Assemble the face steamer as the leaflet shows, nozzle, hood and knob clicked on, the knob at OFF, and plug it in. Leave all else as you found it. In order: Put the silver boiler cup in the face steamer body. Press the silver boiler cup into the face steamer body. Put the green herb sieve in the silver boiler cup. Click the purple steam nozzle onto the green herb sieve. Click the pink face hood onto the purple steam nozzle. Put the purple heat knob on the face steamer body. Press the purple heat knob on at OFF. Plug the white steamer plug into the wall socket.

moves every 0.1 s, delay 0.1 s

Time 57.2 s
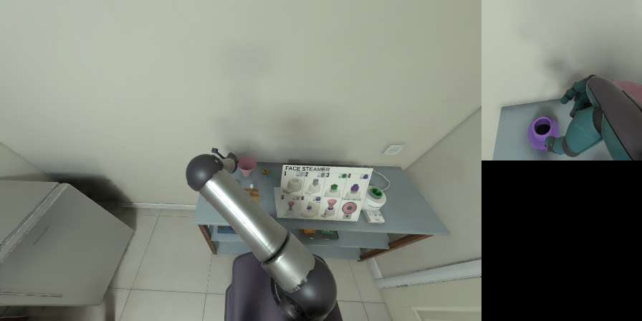C549 R475693414453584529552500586038t515510624i515583626m506544574r490540566l478539560e479586314 E500549

R496506499
hold
hold
hold
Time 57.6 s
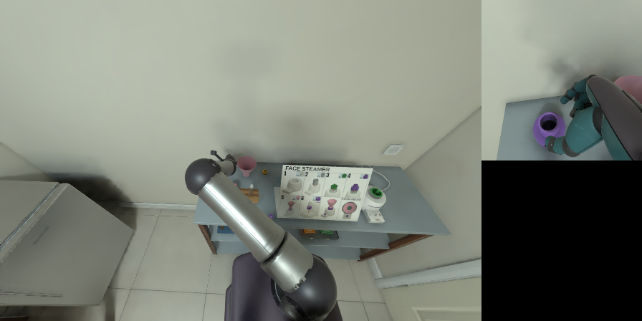C549 R473696415452583528550500587038t515510624i515583626m506544574r490540566l478539560e477590314 E500549

hold
hold
R502499499
R503499499
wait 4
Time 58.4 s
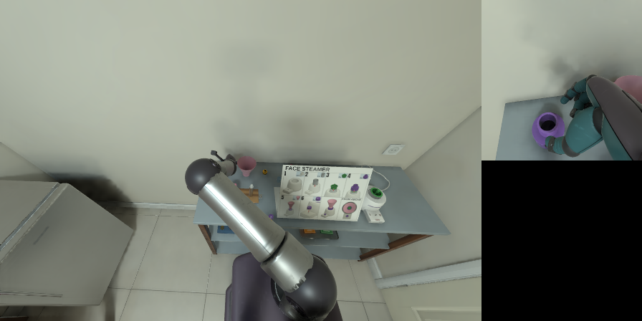C549 R474696415452583528550500587038t515510624i515583626m506544574r490540566l478539560e478590315 E500549

R498506501
R495513503t500501500
R492519504t501512499i501490499m500500499r500500499l501500499
R491521505t500503500i500497500m500500501r500500499l501500500
R491520504t501516498i501484498m500500499r500500498l500500499
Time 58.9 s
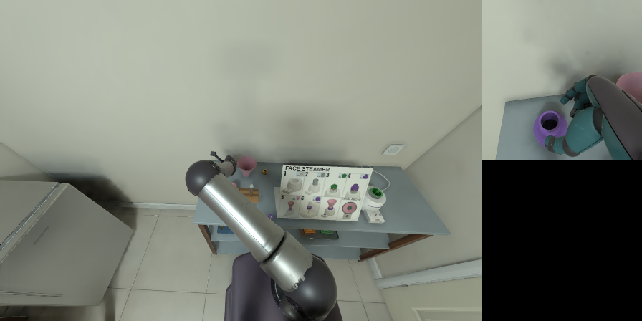C549 R472699416452583528550500587035t515512624i515581625m506544574r490540566l479539560e477594315 E500549

R493517504t500496500i500503500m500500501r500500501l500500501
R495511502r500500501
Ri499509501
Ri500504500
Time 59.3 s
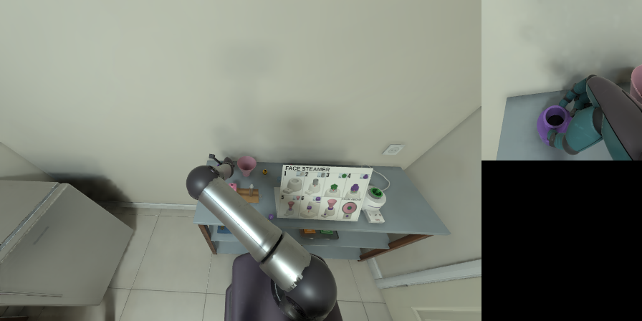C549 R470705417452583528550500587029t515517624i516577625m506544574r490540566l479539560e476600316 E500549

Rt500506500i500495500l500500499
Ri500495500
Ri500495500
Rt500504500i500495500
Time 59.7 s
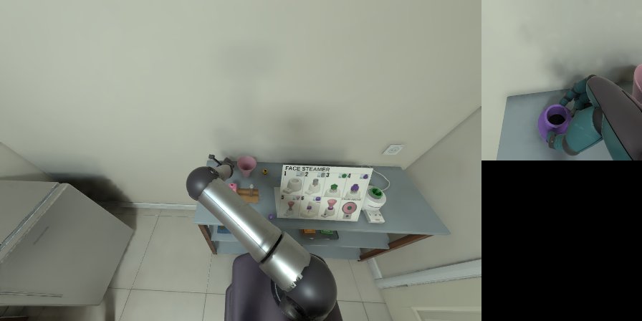C549 R469705417452583528550500587028t515518624i515577625m506544575r490540566l479539560e475601316 E500549

Rt500503500i500495500
hold
Rt500499500i499500500
Rt501514497i502486497m500500498r500500498l500500499
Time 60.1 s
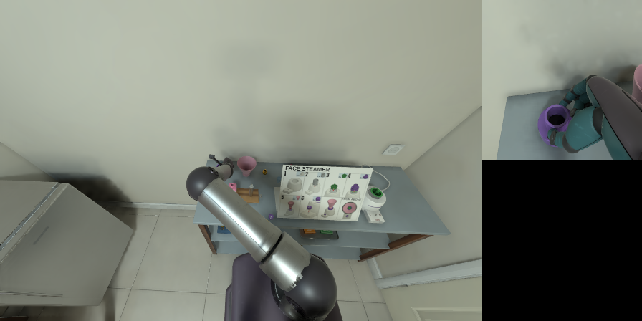C549 R469705417452583528550500587023t515521624i515573626m506544575r490540566l479539559e475601316 E500549

Rt503529491i504471490m500500497r500500497l501500497
Rt504540484i506461483m500500497
Rm500500497r500500497
Rt504539484i506461483m500500497r500500497l501501497
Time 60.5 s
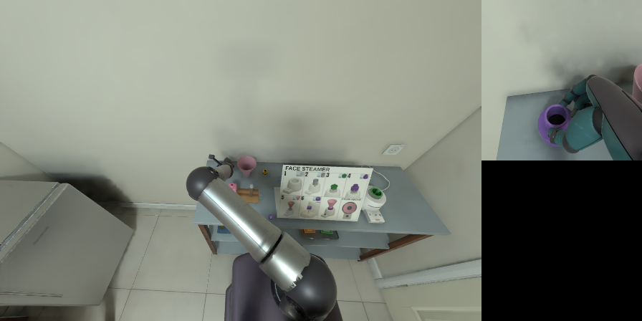C549 R469705417452583528550500587019t516523624i516570625m506544572r490540563l479539557e475601316 E500549

Rm500500497
Rm500500497r500500497
Rm500500497r500500497l500500498
hold
Ri507461483m500500497r500501497l500500498
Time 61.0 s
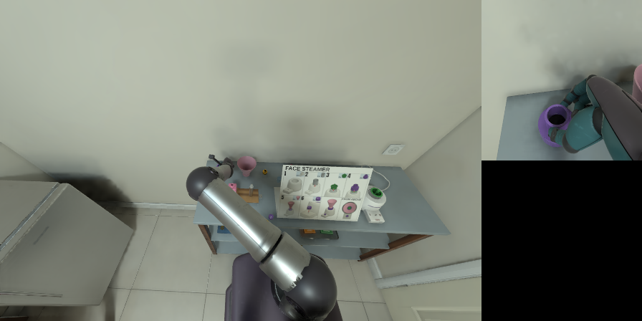C549 R469705417452583528550500587019t516524624i514571625m506544567r490540559l479540553e475601316 E500549

R501497499
R503486499500502500500
R506472498500503499500m500501498r499501499l500501499
R511454497501505498500
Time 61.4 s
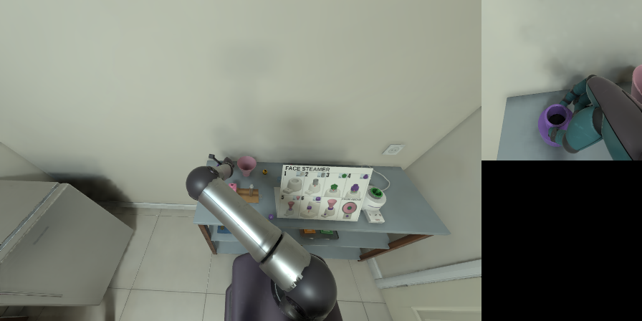C549 R470704417452583528551500586019t516524624i516571625m506544564r491541557l479540552e476600316 E500549

R516441495501506497500
R525434493500507497500r500502499l500501500
R533434491500508498500
R544439490499509498500
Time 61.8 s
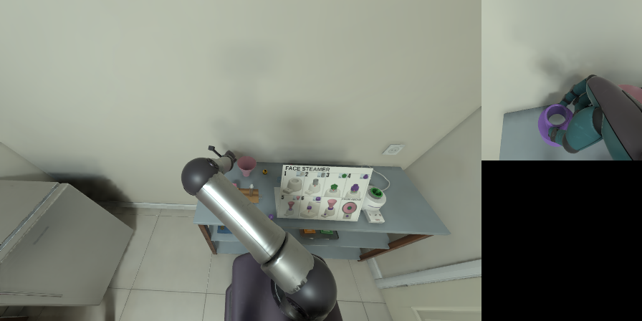C549 R475686416457584532556498583019t516524624i516571625m506545563r490542556l478541551e477587312 E500549

R552445489499509499500
R560453490499509500500
R566461491500509501500
R571468492500509501500
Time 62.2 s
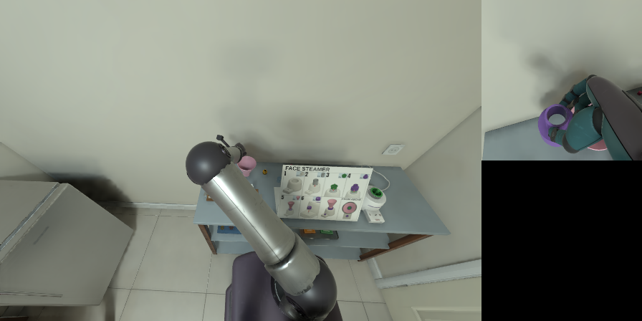C549 R491669413461585536564498577019t516524624i516571625m506545563r490543556l478542551e485569308 E500549

R573473492500509501500
R574477492500509501500
R575479493500509502500e539477506
R575482493500508502500e540480507
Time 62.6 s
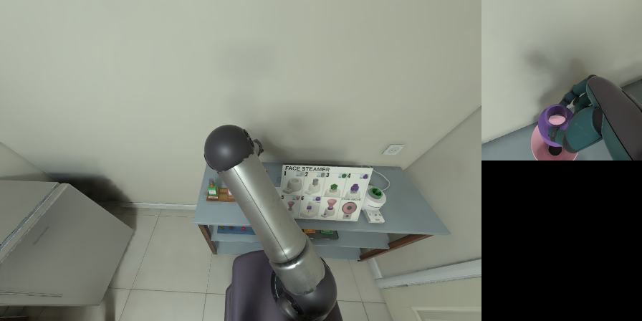C549 R514661412463584539571498570019t516524624i516571625m506545563r490543556l478542551e496559309 E500549

R576483493501509501500e541482507
R576484492501509501500e541483506
R576484491501509500500
R576485491501509500500
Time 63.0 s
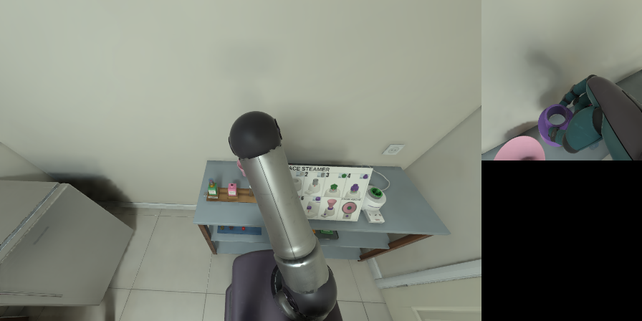C549 R537656410466584543578499563019t516524624i516571625m506545563r490543556l478542551e509553311 E500549

R576485491501509500500
R576485491501510500500
R576486490502510499500
R576486490502510499500
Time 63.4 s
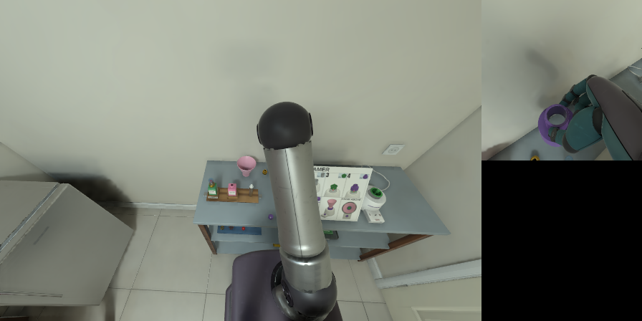C549 R561651408471583547584498555019t516524624i516571625m506545563r490543556l478542551e522549312 E500549

R576487489502510499500
R576488489501510498500e538497501
R576489487501510498500e536499501
R576490487502510498500e535501502
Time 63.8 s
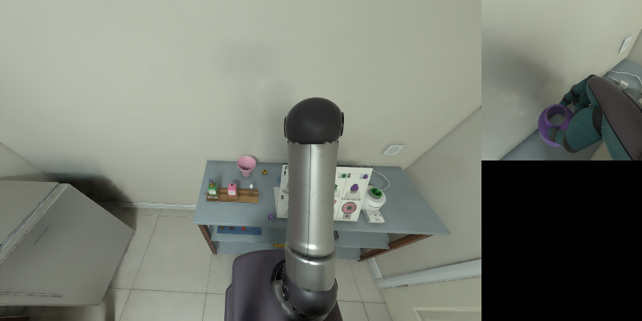C549 R585648405477583552589496545019t516524624i516571625m506545563r490543556l478542551e534547312 E500549

R575491487502510498500e537502501
R576491486502510498500e537504501
R575492485502510498500
R575493484503510498500
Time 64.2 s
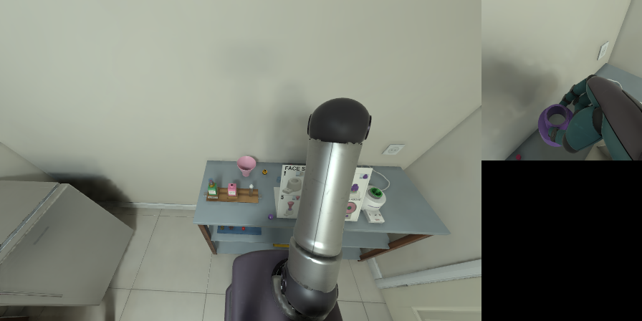C549 R609645401485582555593494535019t516524624i516571625m506545563r490543556l478542551e546547312 E500549

R575494483503510498500
R575494482503510498500
R574495480503510498500
R574496477503510498500
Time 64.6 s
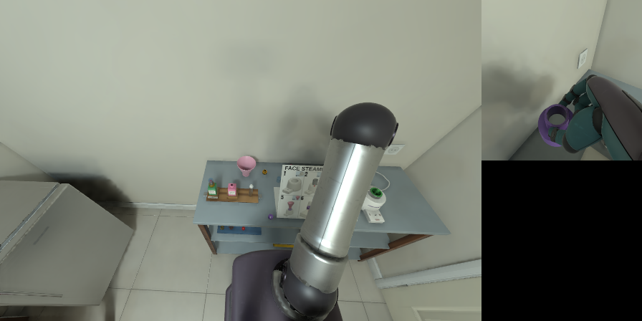C549 R633643397492581559596491525019t516524624i516571625m506545563r490543556l478542551e558549312 E500549

R573499475502510498500
R571502472502510499500
R569506468502510499500e540515492
R564514463501509500500e538517493
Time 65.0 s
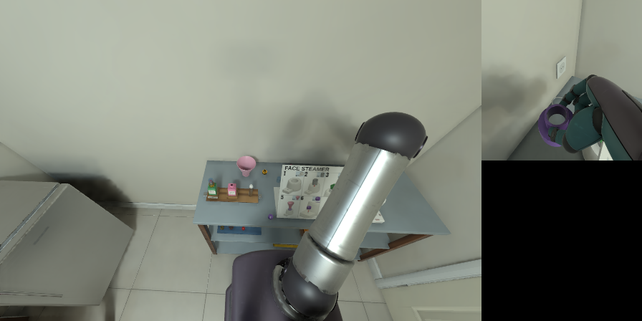C549 R656643389500579561598489514019t516524624i516571625m506545563r490543556l478542551e572553310 E500549

R558523459500509501500
R547534456498508502500
R537543454497507504500
R525549455496506505500
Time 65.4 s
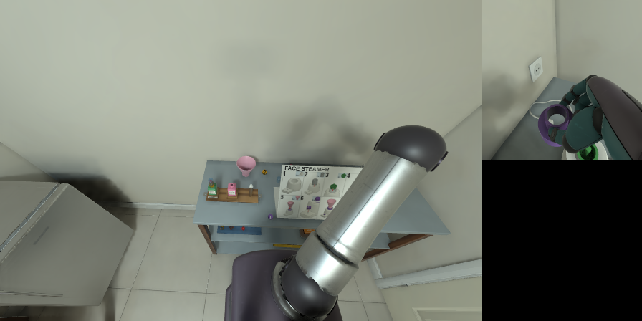C549 R674651377504580560599491505019t516524624i516571625m506545563r490543556l478542551e583558308 E500549

R515551457496505506500
R507545464497503506500
R503535472498502504500
R500521483499501503500
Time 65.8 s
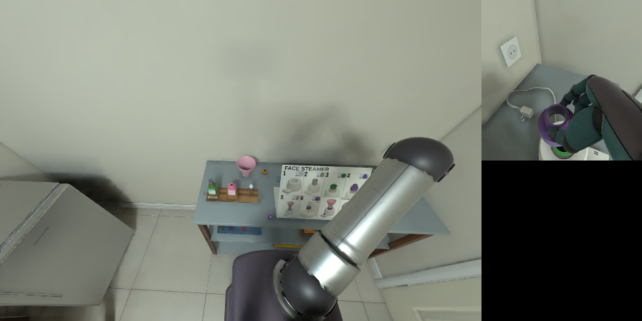C549 R679667364502582557600497500019t516524624i516571625m506545563r490543556l478542551e592565306 E500549

R499510491
hold
hold
hold
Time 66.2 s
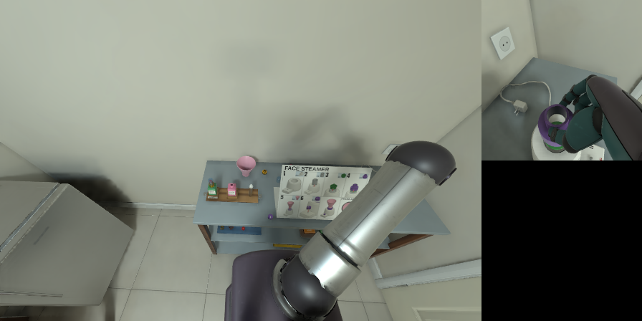C549 R679671361501583556600499500019t516524624i516571625m506545563r490543556l478542551e594567306 E500549

hold
hold
hold
R497498499
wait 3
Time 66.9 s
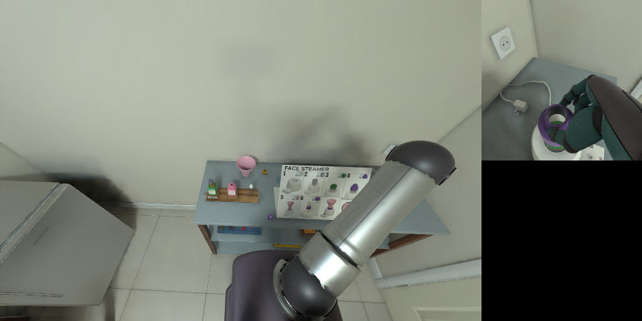C549 R679671362501583556600499500019t516524624i516571625m506545563r490543556l478542551e594567306 E500549

hold
R499505498e499505506
R499511498501500501500e500509509
R499517498e501514513
R499519499t505539484e501515513
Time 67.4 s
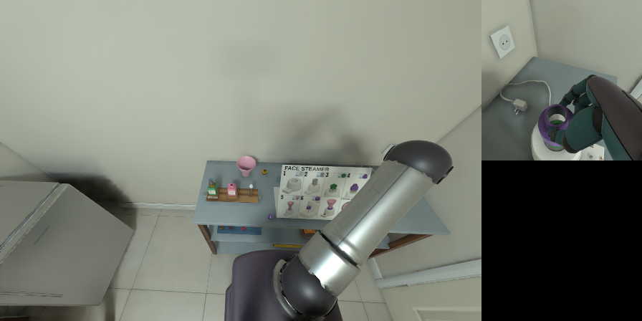C549 R679672361501583556600499500019t516524624i516571625m506545563r490543556l478542551e594568307 E500549

R499519499e501516513
R499517499e501515512
R499512498e501511509
Re500506505
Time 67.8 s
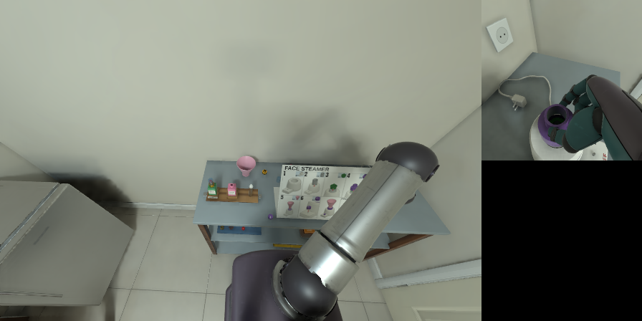C549 R679678361500582557600500500019t516524624i516571625m506545563r490543556l478542551e594572311 E500549

hold
hold
hold
R499504499
R499509499
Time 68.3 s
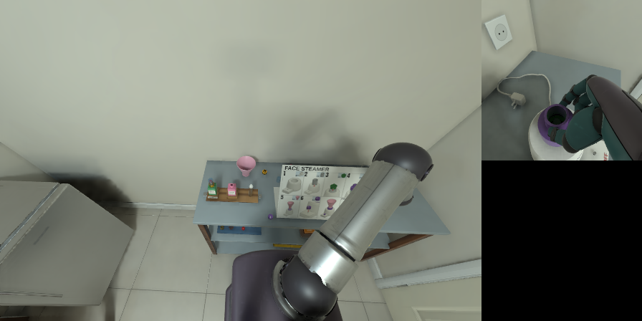C549 R679680361500582557600500500019t516524624i516571625m506545563r490543556l478542551e594574312 E500549

R499513499
R499514499
R499513499
R499515499
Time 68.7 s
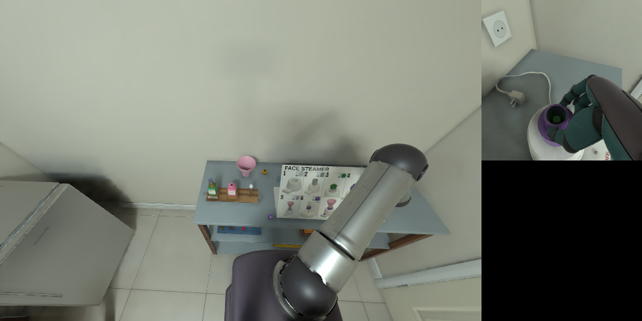C549 R679683361500582557600500500019t517524624i516570625m506545563r490543556l478542551e595576314 E500549

hold
hold
R499507499
R499502500
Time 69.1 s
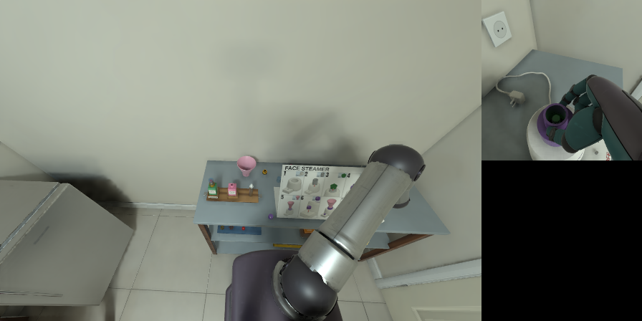C549 R680684362501582558600499500019t519523624i517570625m506545563r490543556l478542551e596578315 E500549

R499498500
R499495500
hold
hold
